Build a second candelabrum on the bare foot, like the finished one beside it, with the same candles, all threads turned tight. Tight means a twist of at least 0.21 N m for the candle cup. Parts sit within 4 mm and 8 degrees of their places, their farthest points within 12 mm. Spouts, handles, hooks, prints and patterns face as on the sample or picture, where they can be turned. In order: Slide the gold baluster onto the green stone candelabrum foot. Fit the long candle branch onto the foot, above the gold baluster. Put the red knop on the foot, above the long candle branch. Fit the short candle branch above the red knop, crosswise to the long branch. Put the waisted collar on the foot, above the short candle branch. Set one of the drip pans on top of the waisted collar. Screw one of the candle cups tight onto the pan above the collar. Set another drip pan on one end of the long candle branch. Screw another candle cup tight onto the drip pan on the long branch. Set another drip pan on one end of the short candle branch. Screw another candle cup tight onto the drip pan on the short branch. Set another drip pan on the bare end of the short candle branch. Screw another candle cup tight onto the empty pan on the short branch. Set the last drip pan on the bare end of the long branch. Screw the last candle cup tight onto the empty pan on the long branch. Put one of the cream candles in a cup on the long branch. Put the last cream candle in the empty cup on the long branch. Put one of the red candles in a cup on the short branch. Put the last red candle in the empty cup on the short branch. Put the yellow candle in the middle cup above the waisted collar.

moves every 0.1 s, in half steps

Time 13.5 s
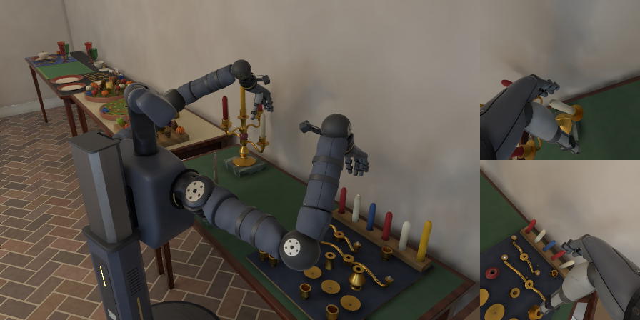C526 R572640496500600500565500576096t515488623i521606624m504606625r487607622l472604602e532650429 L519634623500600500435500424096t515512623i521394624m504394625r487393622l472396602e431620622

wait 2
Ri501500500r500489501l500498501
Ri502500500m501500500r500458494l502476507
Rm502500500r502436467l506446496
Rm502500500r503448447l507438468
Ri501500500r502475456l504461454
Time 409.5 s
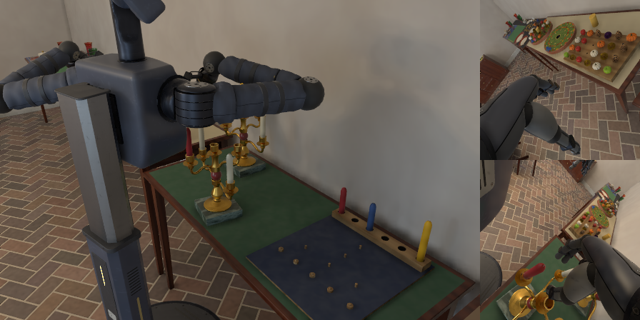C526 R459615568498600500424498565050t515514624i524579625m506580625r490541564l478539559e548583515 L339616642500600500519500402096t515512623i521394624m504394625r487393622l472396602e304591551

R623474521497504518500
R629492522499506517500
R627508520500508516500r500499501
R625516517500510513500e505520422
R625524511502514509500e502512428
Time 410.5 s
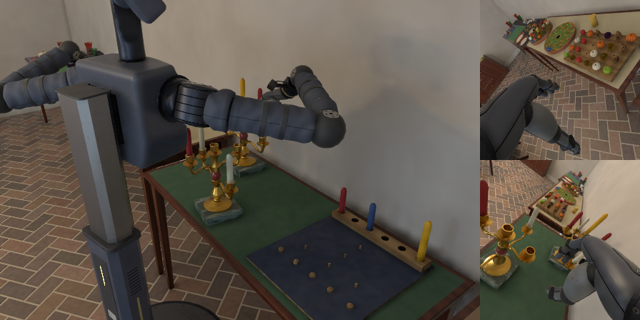C526 R524625573484598507447485584050t515514624i524579625m506580625r490540566l478539559e551592473 L340615641500600500519500402096t515512623i521394624m504394625r487393622l472396602e304591551

R602568481495524488500
R604568483492520491500e496502483
R604570483491518492500
R602572481492518494500
R598574480493520495500
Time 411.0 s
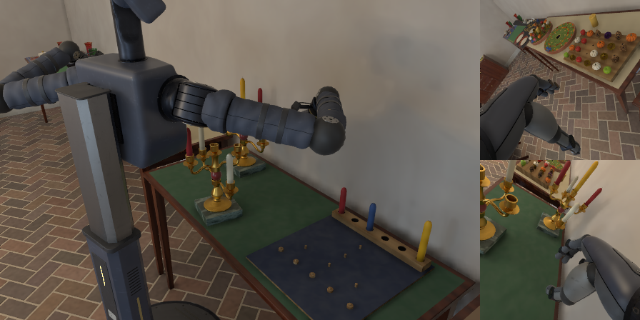C526 R553644568493600503464495593050t515514624i524579625m506580625r490540566l478539559e550595468 L340615641500600500519500402096t515512623i521394624m504394625r487393622l472396602e304591551

R597574478495520494500
R597576475495520494500
R597576475495522494500
R594576478495522494500
R587574479495518494500e499520530
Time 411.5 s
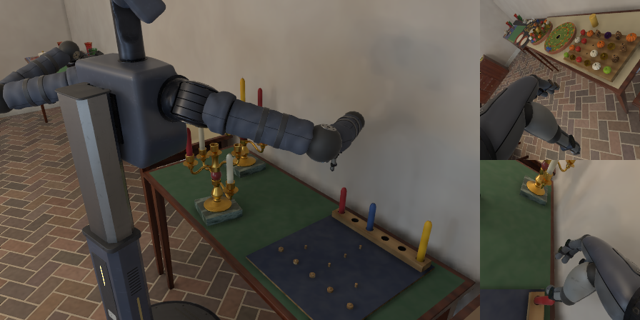C526 R579664562497600499482501598050t515514624i524579625m506580625r490540566l478539559e549601472 L340615641500600500519500402096t515512623i521394624m504394625r487393622l472396602e304591551

R571564482496516495500
R554552486498512494500
R533538493499508496500
R516524497
R507510499
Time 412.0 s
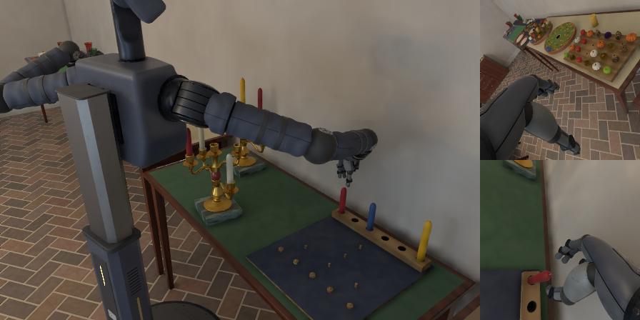C526 R592677558500600497492503600050t515514624i524579625m506580625r490540566l478539559e549606478 L340615641500600500519500402096t515512623i521394624m504394625r487393622l472396602e304591551

hold
R500500500
hold
R499502498t500504500i500496500m500496500
R500510500500502500500t500505500i500495500m500495500
R500522500i500495500
R500532500t500504500i500495500m500495500
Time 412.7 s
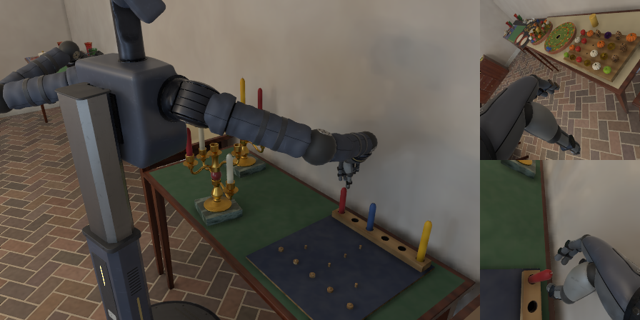C526 R592680558500600497493503600042t515518624i524575626m506575625r490540566l478539559e548607479 L340615641500600500519500402096t515512623i521394624m504394625r487393622l472396602e304591551

R500536500t500503500i500495500m500495500
R498536501t500503500i500495500m500495500
R500536500t500503500i500494500m500495500
R500532500t500503500i500494500m500495500
R500526500t500503500i500494500m500495500
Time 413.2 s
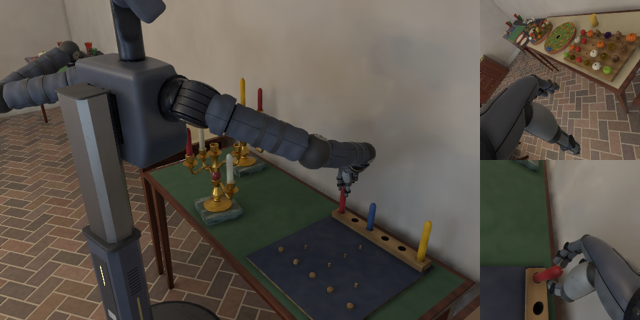C526 R592690558500600497493503600030t515522624i524567626m506568625r490540566l478539559e546612483 L340615641500600500519500402096t515512623i521394624m504394625r487393622l472396602e304591551

R500516500t500504500i500494500m500495500
R500508500i500494500m500495500
R500504500t500504500i500494500m500495500
Rt499504500i500494500m500495500
Rt499504500m500495500
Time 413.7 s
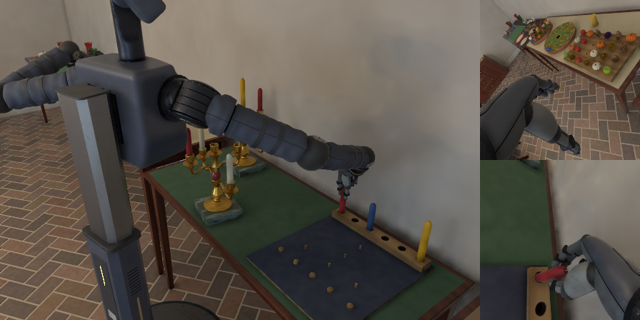C526 R592692558500600497493503600018t515527624i524559626m506560625r490540566l478539559e546614484 L340615641500600500519500402096t515512623i521394624m504394625r487393622l472396602e304591551

Rt500499500i500499499m500495500
Rm500495500
Rt501506499i499495499m500499499
Rt501514497i499492498m500498498r500501498l501501498
Ri499493498m500499498r500500497l501501497
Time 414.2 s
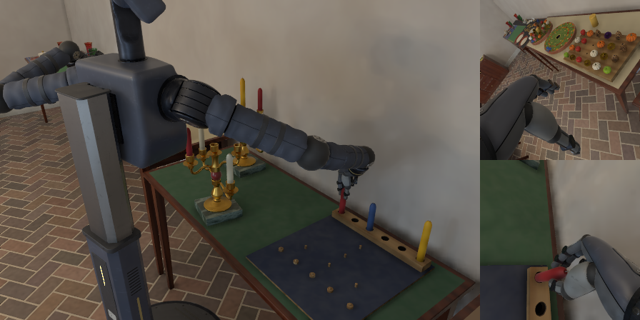C526 R592692558500600497493503600016t515527624i524557626m506557625r490540566l478539559e546614484 L340615641500600500519500402096t515512623i521394624m504394625r487393622l472396602e304591551

R500494500t501513497i498493498m500496498
R500484500r500500497l501501497
R500470500i498492497r500500497
R497458500t502512497l500500498
R487452506t503513497r500500497l500500498e512468477
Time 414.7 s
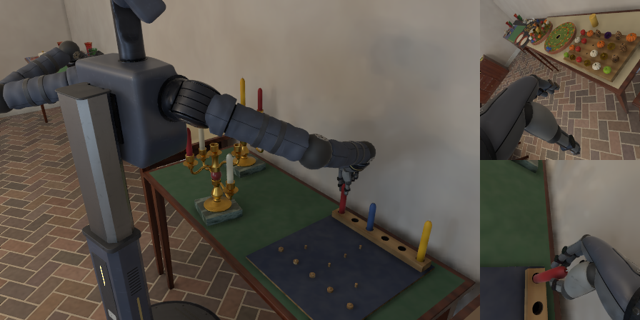C526 R592686559500600497493503600014t514528624i524557626m506557625r490540561l479540555e547611481 L340615641500600500519500402096t515512623i521394624m504394625r487393622l472396602e304591551

R472450511l500500498
R453440519498498501500m500495498r500501497l500501498
R433428526t503514497i498491497l500501498
R419418532t503515496r500501498
R415412533498500501500t503516495i497490496m499494497r500501498
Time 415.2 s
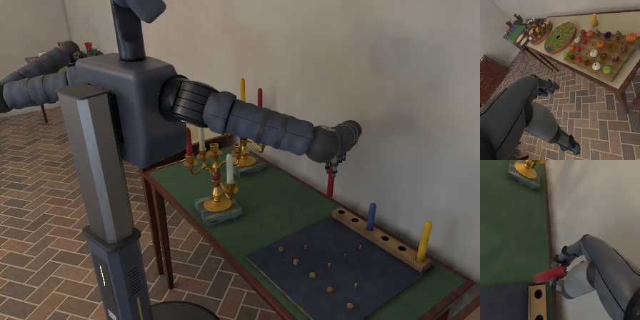C526 R578669564500600496492504600014t514528624i525557626m507558625r490541557l478541552e549601473 L340615641500600500519500402096t515512623i521394624m504394625r487393622l472396602e304591551

R411412534l500501499
R409414535498500501500i497489496r499501499
R409416535r499502499
R409416535498498501500e509474516
R408418534e509474526
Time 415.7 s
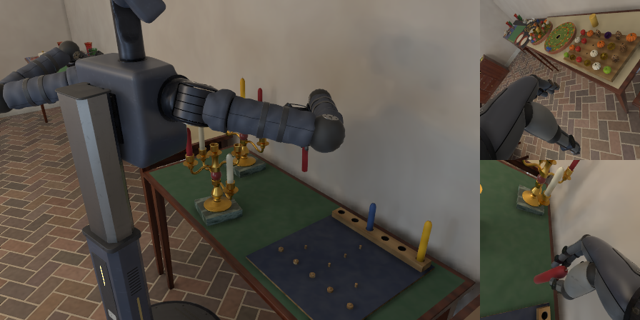C526 R554646573501600495491505599014t514528624i524557626m506557625r490543556l478542551e551593472 L340615641500600500519500402096t515512623i521394624m504394625r487393622l472396602e304591551

R405420534498500501500e510474533
R404422532
R401424532
R397430530500500503500
R392438524500502503500
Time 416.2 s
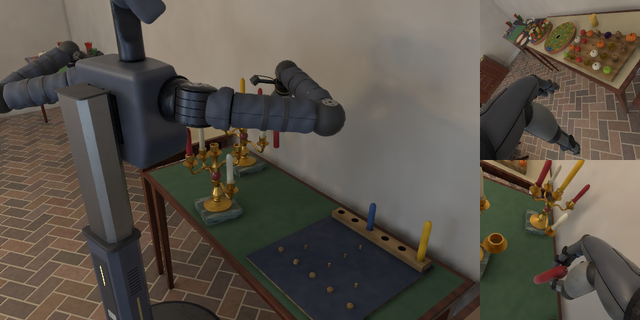C526 R527625581500600494492506599014t514528624i524557626m506557625r490543556l478542551e553587484 L340615641500600500519500402096t515512623i521394624m504394625r487393622l472396602e304591551

R388450519501502502500
R385466516504500499500
R395490513
R416514509
R444526505501500502500
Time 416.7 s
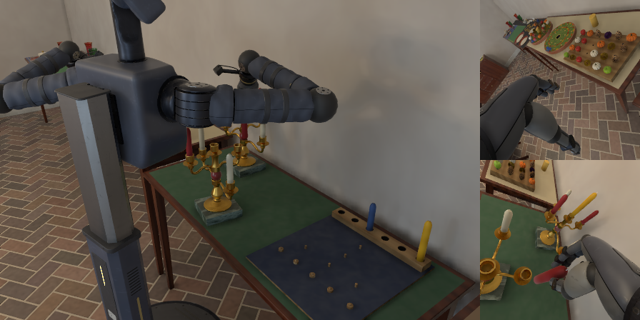C526 R499619584501600496492504600014t514528624i524557626m506557625r490543556l478542551e552586501 L340615641500600500519500402096t515512623i521394624m504394625r487393622l472396602e304591551

R472528501e496508514
R490520498
R499508498
hold
hold
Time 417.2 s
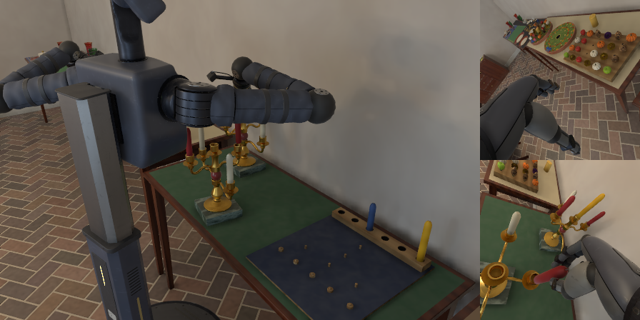C526 R495623584500600497492503600014t514528624i524557626m506557625r490543556l478542551e551587503 L340615641500600500519500402096t515512623i521394624m504394625r487393622l472396602e304591551

R500508503501500502500
R500516506501500504500
R500514503
R501508502501500502500
R500508500
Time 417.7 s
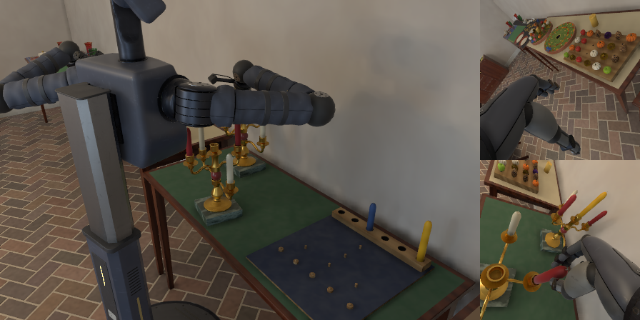C526 R495626585498600497492502600014t514528624i524557626m506557625r490543556l478542551e551589503 L340615641500600500519500402096t515512623i521394624m504394625r487393622l472396602e304591551

R499508498
R499508498
R500508500
Rt503516496i498488495m500495498
hold
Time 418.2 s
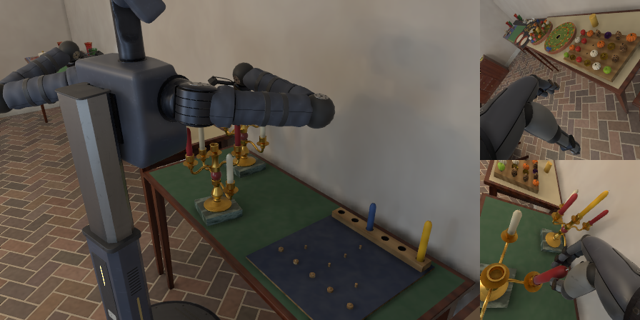C526 R495628585498600498492502600014t514528624i524557626m506557625r490543556l478542551e551590502 L340615641500600500519500402096t515512623i521394624m504394625r487393622l472396602e304591551

hold
R500510500t504524492i496485494m500492496r500500501
R502516499t505530489i495482493m499489495
R502524499500500500500t506531488i495482492
R500530500i496481491m499488494r500500499
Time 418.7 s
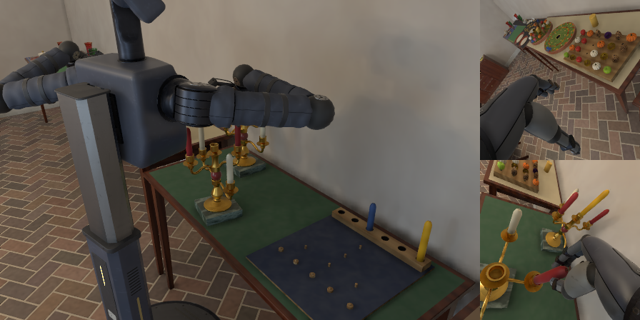C526 R495630585498600498492502600013t514529624i521557626m505557625r490543556l478542551e551592502 L340615641500600500519500402096t515512623i521394624m504394625r487393622l472396602e304591551

R500532500500500500500i499480491m500488495
R502530499
Rt503531488i501479491m500489495
R500516497i492484493
hold
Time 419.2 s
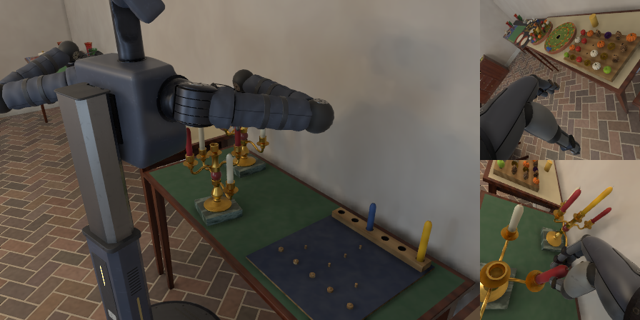C526 R494633585498600499492501600012t515530624i524556626m505557625r490543556l478542551e551594501 L339615641500600500519500402096t515512623i521394624m504394625r487393622l472396602e304591551

Ri496481492m501487494
Rt503522493i498485494m501490495
R503510500t501508498i499495498m500496498
R503504500t499499500i498501500m499501500
Rt500498500i499503500m499502500
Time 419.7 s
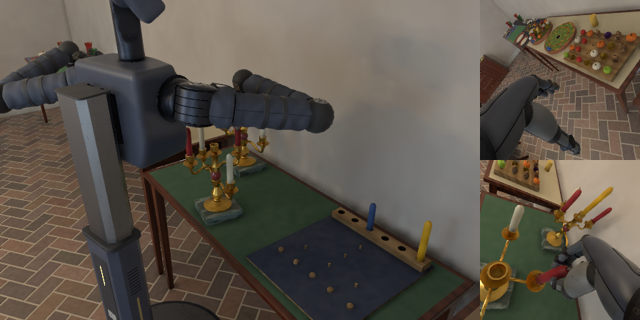C526 R494633585498600498492501600014t514529624i524557626m505558625r490543556l478542551e551594501 L340615641500600500519500402096t515512623i521394624m504394625r487393622l472396602e304591551

R503504500t500497500i499503500m500503500
Rt500497500i500504500m499504500
Rt500496500i500509499m500507500r500498504l500498504
Rt500498500i500509499m501506500r500499504l500499503
Rt501501501i500505500r500498507l501498506
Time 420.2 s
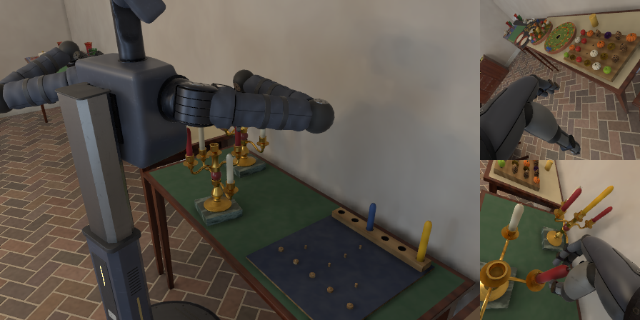C526 R495633585498600498492502600027t514524624i523566625m504565625r490542559l478541553e551594501 L340615641500600500519500402096t515512623i521394624m504394625r487393622l472396602e304591551

R498498501t501499500i500505500m502505500r500500504l501500503
R500488500t501490500i500511500m501513500r500500503l500500503
R500476500i500511500r500500502l500500502
R500464500t500492500r500500502
R502450499
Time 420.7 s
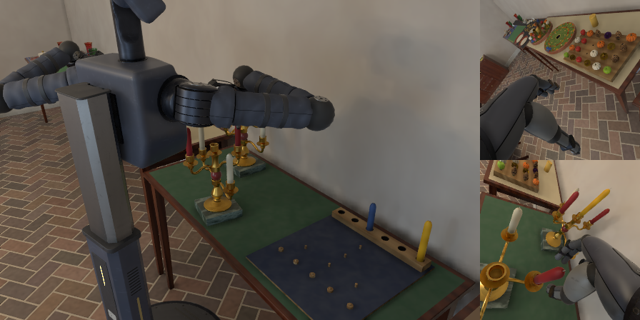C526 R495629585498600498492502600048t515515624i523578625m506579625r490541564l478540558e551591502 L340615641500600500519500402096t515512623i521394624m504394625r487393622l472396602e304591551

R512436495501504502500r500500502l501500501
R525428489503508503500r500499501
R552434474504516505500r500499501e510464450
R580448458504524505500l500499501e513474413
R601472446505528506500e504488391
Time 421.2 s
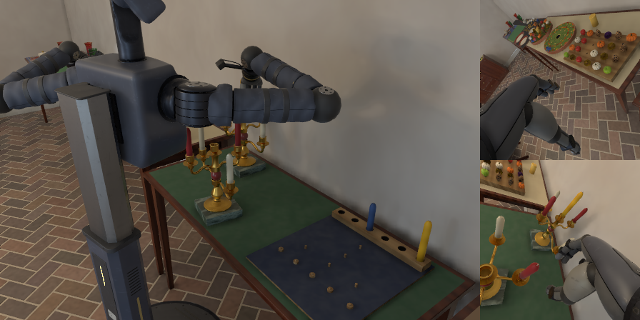C526 R505612581495600501504499600050t515514624i523579625m506579625r490540566l479540559e553583492 L339616642500600500519500402096t515512623i521394624m504394625r487393622l472396602e304591551

R610492441504530505500e497496382
R611508439501532502500
R608518442498534501500
R605524442498532501500
R607526440499532498500
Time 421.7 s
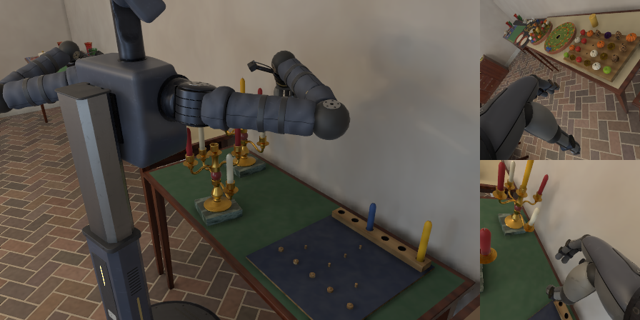C526 R535614565493600505533498594050t515514624i523579625m506579625r490540566l478539560e550583463 L340615641500600500519500402096t515512623i521394624m504394625r487393622l472396602e305591551

R606530439496532498500
R606532439496530498500
R604532440496530498500
R604534440496532498500
R603536442494532500500
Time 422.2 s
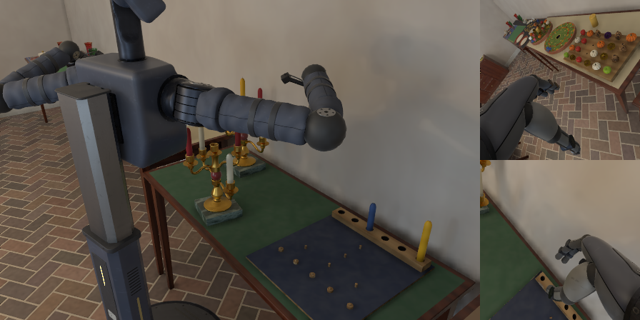C526 R564622549495600503559500581050t515514624i523579625m506579625r490540566l478539560e544582448 L340615641500600500519500402096t515512623i521394624m504394625r487393622l472396602e305591551

R603536439494532500500
R602538437493532498500
R600540436493532498500
R596540434493532498500
R594542431493532498500
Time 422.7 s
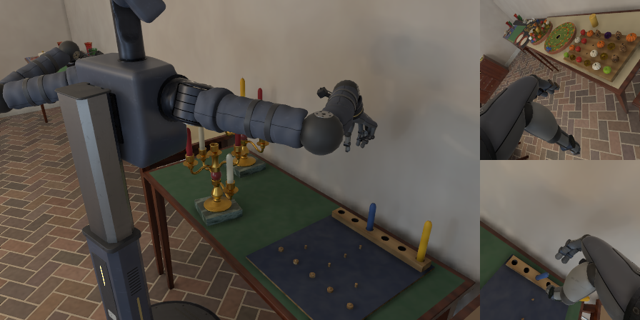C526 R592633532496600498580504560050t515514624i523579625m506579625r490540566l478539560e542582444 L340615641500600500519500402096t515512623i521394624m504394625r487393622l472396602e305591551

R592546429493532498500
R588550428496532498500
R584554426499530498500
R583556424499528498500e505508509
R581558426500528497500e507510515
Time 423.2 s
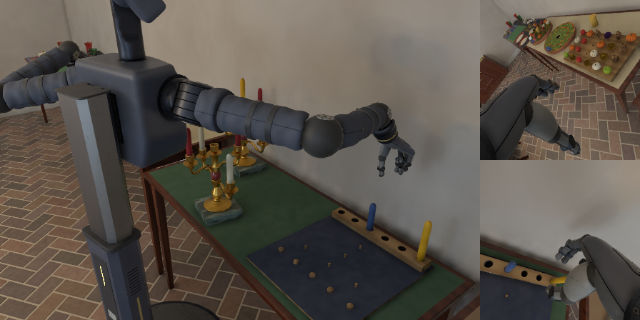C526 R616647512495600496594506534050t515514624i523579625m506579625r490540566l478539560e543584445 L340615641500600500519500402096t515512623i521394624m504394625r487393622l472396602e305591551

R580558427503528497500e514514522
R575560428502526499500
R571556432503524497500
R556552445502520496500
R540544461500514497500
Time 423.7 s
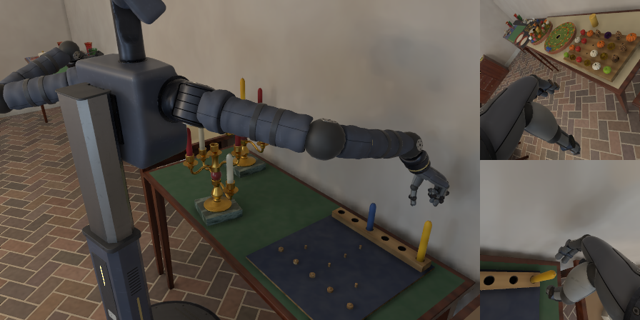C526 R635662494496600499599504512050t515514624i523579625m506579625r490540566l478539560e546590453 L340615641500600500519500402096t515512623i521394624m504394625r487393622l472396602e304591551

R523532478502508499500
R512522490502504499500
R505510496
hold
hold
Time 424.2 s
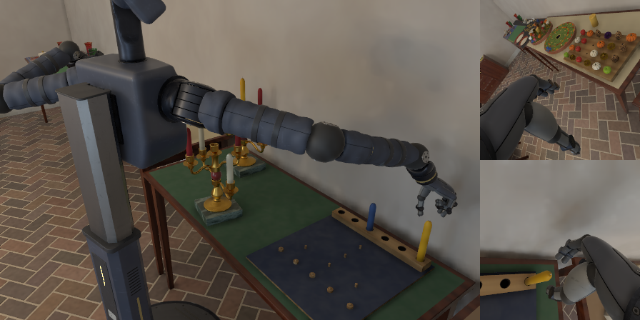C526 R639667490496600500600504508050t515514624i523579625m506579625r490540566l478539560e547593456 L340615641500600500519500402096t515512623i521394624m504394625r487393622l472396602e304591551

R500510500t500504500i500496500m500496500
R500524500t500505500i500495500m500495500
R498534501t500505500i500495500m500495500
R500538500t500504500i500495500m500495500
R500538500t500504500i500495500m500495500
